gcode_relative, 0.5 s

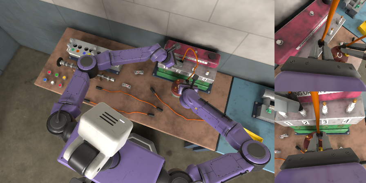R 567 -147 193, 67 17 -72, 24 -97 0, 17. L 650 -64 237, 39 -58 -71, -83 -56 1, 17. Base. Camera 102 -111 1206, 28 19 -94, 43 -90 -5

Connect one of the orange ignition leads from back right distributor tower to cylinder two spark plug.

T1 G91 G1 X1.9 Y-0.8 Z-13.7 A0.3 B0.8 C-0.2 S0.0
T2 G91 G1 X1.9 Y0.2 Z-14.9 A0.5 B0.6 C-0.1 S0.0
